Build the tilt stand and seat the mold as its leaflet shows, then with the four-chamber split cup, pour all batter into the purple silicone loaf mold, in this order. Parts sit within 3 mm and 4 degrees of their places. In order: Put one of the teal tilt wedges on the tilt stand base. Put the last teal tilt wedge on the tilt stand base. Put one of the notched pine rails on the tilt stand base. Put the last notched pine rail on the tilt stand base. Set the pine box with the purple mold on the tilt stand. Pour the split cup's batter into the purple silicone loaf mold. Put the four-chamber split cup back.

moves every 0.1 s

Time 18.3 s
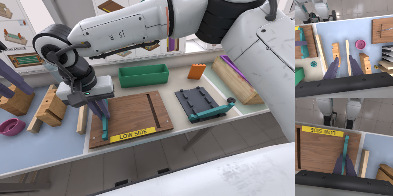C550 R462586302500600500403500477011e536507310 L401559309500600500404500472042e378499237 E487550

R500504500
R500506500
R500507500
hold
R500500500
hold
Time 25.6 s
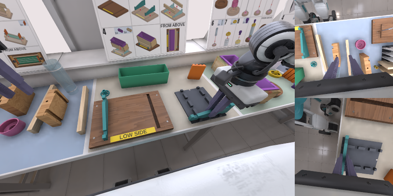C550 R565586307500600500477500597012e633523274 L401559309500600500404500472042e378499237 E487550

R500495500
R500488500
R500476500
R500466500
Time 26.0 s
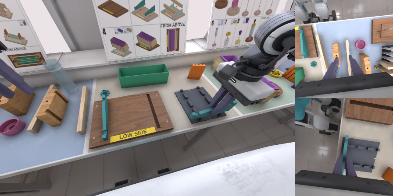C550 R565581307500600501477499597011e632522274 L401559308500600500404500472042e378500237 E487550

R499460500500499500500e495481502
R496458501500496500500e492479506
R488465501499490499500e489477512
R479476502499484499500e484475517
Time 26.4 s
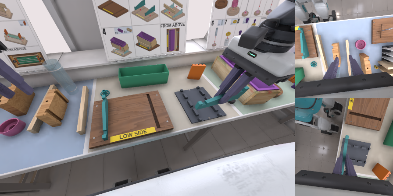C550 R562563307500600500469500595011e629513277 L401559309500600500404500472042e378499237 E487550

R470486504500477500500e479474520
R463494504500471500500
R459499505500468500500
R457500505500466501500
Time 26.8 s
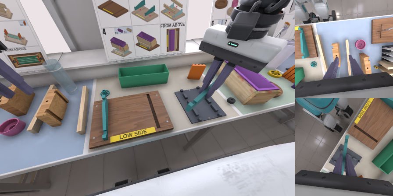C550 R547560309501600500433501575011e618502287 L401559309500600500404500472042e378499237 E487550

R457500505500466501500e467485525
R457500505500467501500e465487523
R457500506500467501500e464490522
R458500506500467501500e464494521
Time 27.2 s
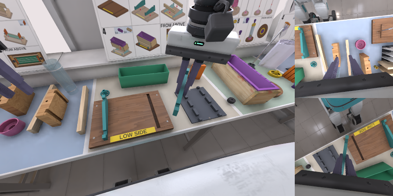C550 R530559311501600500407501538011e602496298 L401559308500600500404500472042e378499237 E487550

R459501505500467501500e464497520
R462503504501469501500e465500517
R469509504501475501500e472503514
R477516503500482501500
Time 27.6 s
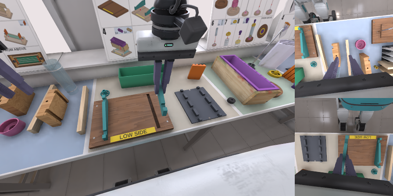C550 R512562313500600500401501486011e586496306 L401559309500600500404500472042e378499237 E487550

R487523502500490501500
R495528501501496500500
R499530500
R500529500
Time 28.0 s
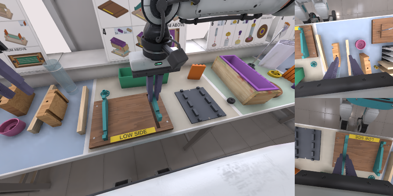C550 R508572313500600501403500477011e583502310 L401560308500600500404500472042e378500237 E487550

R500524500
R501517500
R500510500e500501500
R500505500
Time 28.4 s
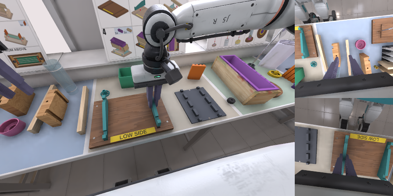C550 R508582313500600501403500477011e582505311 L401559308500600500404500472042e378500237 E487550

hold
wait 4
R500500500
R501502500
R501503499499500501500
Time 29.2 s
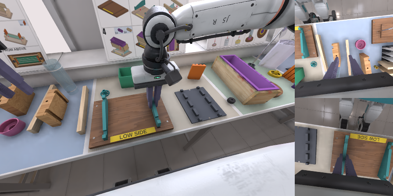C550 R508582313500600501403500477011e583505311 L401559309500600500404500472042e378499237 E487550

R500503499
R500504500
R500505500
R500504500
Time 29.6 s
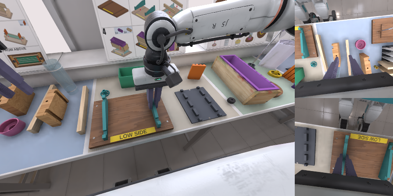C550 R508584313499600500403499477011e583506312 L401559309500600500404500472042e378499237 E487550

R500504500
R500505500
R500505500
R500504500
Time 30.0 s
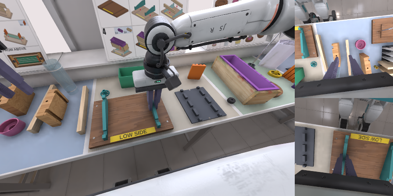C550 R508586313499600500403499477011e583507312 L401559308500600500404500472042e378499237 E487550

R500504500
R500505500
R500506500
R500507500
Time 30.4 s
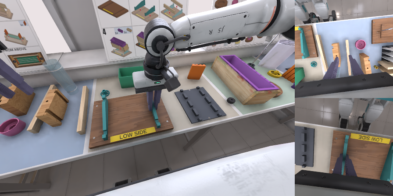C550 R508587313499600500403499477011e583507313 L401559309500600500404500472042e378500237 E487550

R500500501
R500500500
hold
hold
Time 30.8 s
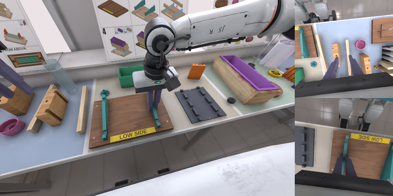C550 R508587313499600500403499477011e583507312 L401559308500600500404500472042e378499237 E487550

hold
hold
R500500500500500500525
hold
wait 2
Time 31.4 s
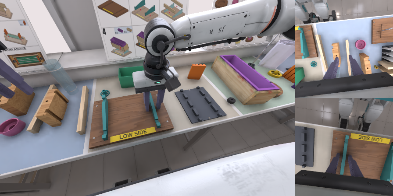C550 R508587313499600500403499477036e583507312 L401559309500600500404500472042e378499237 E487550

hold
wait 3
R500495500500500500540 L504501501
R500488500500500500540 L510501502
R500477500500500500540 L521502505
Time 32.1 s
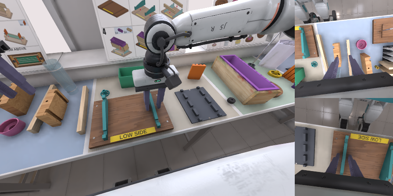C550 R508585313499600500403499477036e583506312 L402559309500600500404500472042e379499238 E487550

R501468500500500500540 L531504507
R503463502500502500540 L539506509500499500500
R506463503500506500540e505483491 L543507510e516489522
R513470505500513500536e511485489 L544507511e518488522
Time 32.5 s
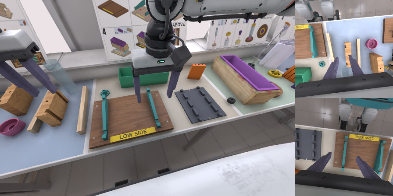C550 R509571314499600500402499479103e585500309 L416562312499600500404499471042e384496246 E487550

R520480508500520499500 L541509509e518492522
R525490512500526499500 L532513507
R529496513500531500500 L522518505
R531498513500533500500 L511521503
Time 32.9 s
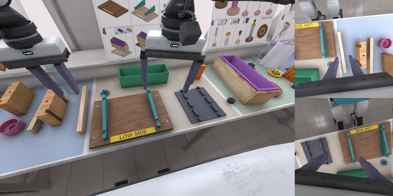C550 R520563318500600500402499519128e594498304 L433568316499600500404499471042e390494255 E487550

R531498513500533500500 L504522501
R531497513500532500500e522500486 L500519500
R531498514500532499500e520500486 L500514500
R531498514500532499500e519503487 L500508500
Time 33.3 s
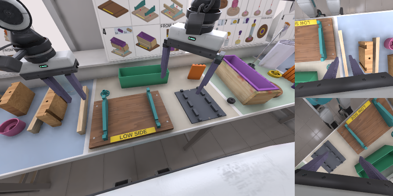C550 R532562324499600500420499559128e605499298 L434575316500600500404500471042e390497257 E487550

R531498514500533500500e518505488 L500504500
R531497513500533500500e517505488 L500501500
R532497513500532499500e516504488
R532498514500532499500e514505489
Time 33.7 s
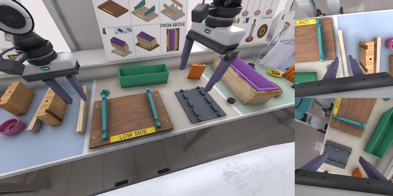C550 R546561330500600500459500591128e613501292 L434577316500600500404500471042e390497257 E487550

R531498514500532500500e513506490
R531498513500533500500e512505490
R531498514500533499500e510504491
R531498514500532499500e509505492
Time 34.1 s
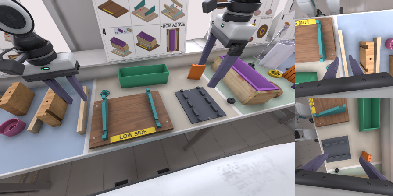C550 R560560336499600500509500600128e618504288 L434577316500600500404500471042e390498257 E487550

R531498513500532500500e508504492
R531498513500532500500
R531498514500532499500
R531497514500533499500
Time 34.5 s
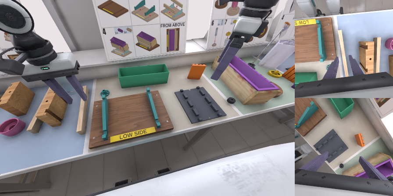C550 R574559342499600499555501583128e622506285 L434577316500600500404500471042e390497257 E487550

R531497514500533499500
R532498513500532499500
R531499513501532500500
R528499513501530500500e502499497
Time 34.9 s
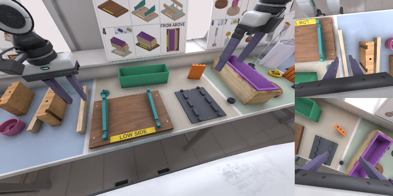C550 R590558348499600500592501540128e623508283 L434577316500600500404500471042e390497257 E487550

R525499511500526499500
R518501508500519499500
R512504505500512499500
R506504503
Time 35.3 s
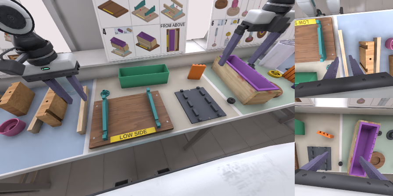C550 R598558352499600500599501512128e623508283 L434577316500600500404500471042e390498257 E487550

R501503501501501500500
hold
R500500500500500500500
hold
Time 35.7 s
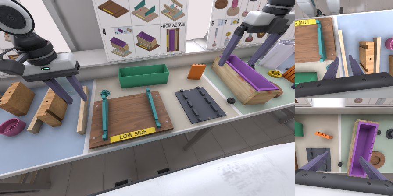C550 R598560352500600500600500509128e624508283 L434577316500600500404500471042e390498257 E487550

hold
L500504500
L500509500
L500517500500499500500
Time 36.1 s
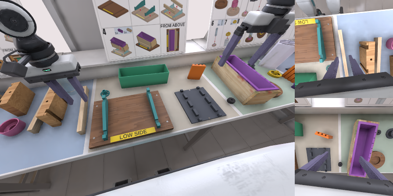C550 R599559352500600500600500509128e623508283 L434579316500600500404500471042e390498257 E487550

L500522500e500506504
L500522501e501505504
L500518501
L500512500
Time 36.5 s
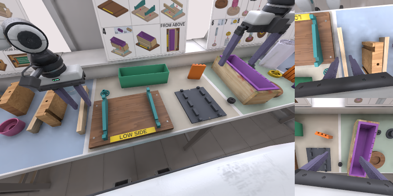C550 R599559352500600500600500509128e623508283 L434587316500600500405500470042e390501259 E487550

L500506500
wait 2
L500500500
hold
L500500500500500499460
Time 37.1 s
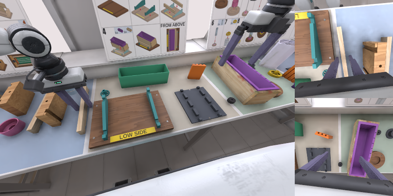C550 R599559352500600500600500509128e623508283 L434589316500600500404500470042e390501260 E487550

L500500500500500499460
L500500500500500500460
hold
hold
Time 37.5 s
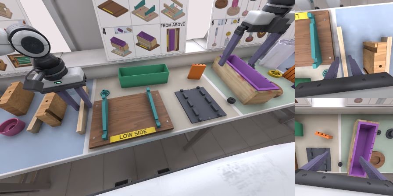C550 R599559352500600500600500509128e623508283 L434589316500600500404500470038e389502259 E487550

L500500500500500500473
hold
hold
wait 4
L500495500
